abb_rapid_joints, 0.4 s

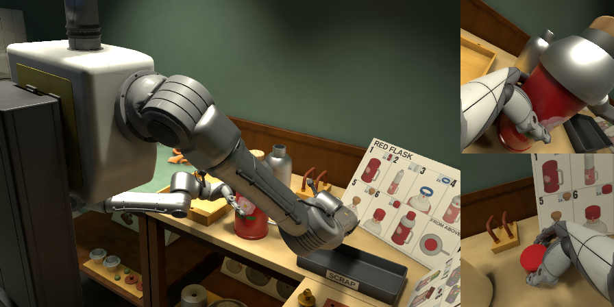R joints 32 32 -36 52 -111 14 -144, 768 -203 34, 31 66 -69, 90 -43 0, 69, tips 11 7 134, 27 91 136, 7 93 136, -11 46 60. L joints 6 13 -47 94 -18 -17 110, 549 -73 101, 19 -92 -34, -98 -20 0, 104, tips 9 11 132, 25 -111 134, 7 -111 135, -11 -110 132. Torso joints 849. Base. Camera -387 -760 752, 71 59 -38, 65 -76 3
T_ROB_R: MoveAbsJ [32.2,32.0,-36.2,52.2,-110.7,14.5,-143.8], vmax, fine, tool0;
T_ROB_R: g_MoveTo 68.7;
T_ROB_R: Set_thumb [11.5,7.0,133.8];
T_ROB_R: Set_index [27.0,90.9,135.6];
T_ROB_R: Set_middle [7.2,93.0,135.9];
T_ROB_R: Set_ring [-10.8,46.1,60.4];
T_ROB_L: MoveAbsJ [6.2,13.5,-47.2,94.4,-17.6,-16.9,110.1], vmax, fine, tool0;
T_ROB_L: g_MoveTo 103.7;
T_ROB_L: Set_thumb [8.7,11.0,132.1];
T_ROB_L: Set_index [25.2,-111.2,134.0];
T_ROB_L: Set_middle [7.1,-110.8,135.1];
T_ROB_L: Set_ring [-10.8,-109.9,131.6];
Set_torso [848.5];
Set_base [0.0,0.0,0.0];

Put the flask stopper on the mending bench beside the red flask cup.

T_ROB_R: MoveAbsJ [28.5,39.5,-29.0,71.6,-128.3,28.6,-126.4], vmax, fine, tool0;
T_ROB_R: g_MoveTo 87.5;
T_ROB_R: Set_thumb [10.1,-0.5,133.7];
T_ROB_R: Set_index [25.8,103.0,135.5];
T_ROB_R: Set_middle [7.2,104.3,135.7];
T_ROB_R: Set_ring [-10.7,44.1,70.3];
T_ROB_L: MoveAbsJ [5.9,13.1,-46.8,94.1,-18.0,-16.4,109.9], vmax, fine, tool0;
T_ROB_L: g_MoveTo 90.7;
T_ROB_L: Set_thumb [6.7,-30.8,133.0];
T_ROB_L: Set_index [23.2,-74.9,137.1];
T_ROB_L: Set_middle [6.1,-91.1,135.2];
T_ROB_L: Set_ring [-11.0,-100.2,133.0];
